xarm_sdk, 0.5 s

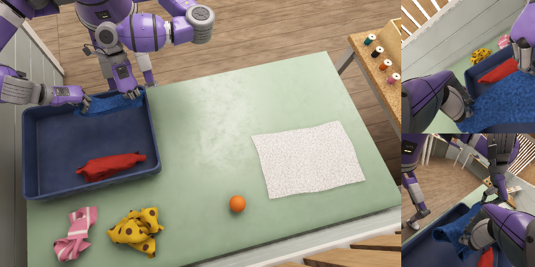R 449 -119 195, 0 0 -100, -19 98 0, 2, tips 24 39 124, 22 57 127, 4 53 125, -12 47 122. L 451 52 195, 0 0 -100, -99 -16 0, 1, tips 9 -32 124, 21 -47 125, 4 -49 126, -13 -48 122. Base. Camera 981 182 1040, -36 9 -93, 24 97 1
right.set_servo_cartesian([449.5, -118.9, 195.0, -179.9, 0.1, -168.9])
right.set_gripper_position(16)
right.move_thumb(24.2, 38.6, 124.2)
right.move_index(22.1, 57.4, 127.2)
right.move_middle(4.2, 53.4, 125.1)
right.move_ring(-12.4, 47.5, 121.9)
left.set_servo_cartesian([451.1, 51.6, 194.5, 179.8, 0.2, -80.9])
left.set_gripper_position(6)
left.move_thumb(9.4, -32.3, 123.6)
left.move_index(20.8, -47.3, 124.6)
left.move_middle(4.0, -48.6, 126.5)
left.move_ring(-12.9, -47.6, 121.7)
base.move(0.0, 0.0, 0.0)

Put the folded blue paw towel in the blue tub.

right.set_servo_cartesian([438.8, -166.8, 144.0, -179.9, 0.0, -168.8])
right.set_gripper_position(0)
right.move_thumb(19.7, 71.5, 107.2)
right.move_index(18.6, 31.0, 115.2)
right.move_middle(4.3, 44.7, 120.0)
right.move_ring(-12.4, 47.3, 121.8)
left.set_servo_cartesian([439.0, 4.7, 143.9, 179.8, 0.1, -80.8])
left.set_gripper_position(0)
left.move_thumb(18.8, -66.9, 108.3)
left.move_index(18.6, -28.2, 115.0)
left.move_middle(4.9, -37.1, 119.6)
left.move_ring(-12.9, -48.3, 121.7)
base.move(0.0, -0.1, 0.0)
